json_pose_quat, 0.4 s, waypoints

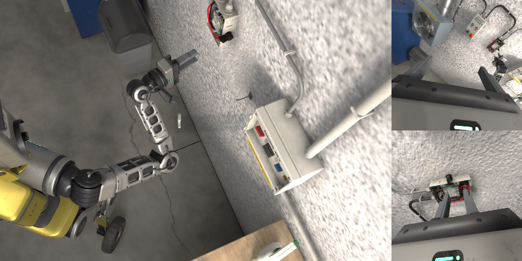R 544 -369 1270, 85 -53 2, 0 -4 -100, 31. L 272 275 1341, 85 -43 -30, -32 -88 35, 110. Camera -68 -556 2374, 33 8 -94, 37 -93 5
{"right": {"position": [0.544, -0.369, 1.270], "rotation": [0.332, -0.350, 0.606, -0.632], "gripper": 0.031}, "left": {"position": [0.272, 0.275, 1.341], "rotation": [0.240, 0.807, -0.038, 0.539], "gripper": 0.110}}

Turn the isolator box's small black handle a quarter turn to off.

{"right": {"position": [0.555, -0.386, 1.300], "rotation": [0.325, -0.325, 0.627, -0.629]}, "left": {"rotation": [0.241, 0.807, -0.039, 0.539]}}
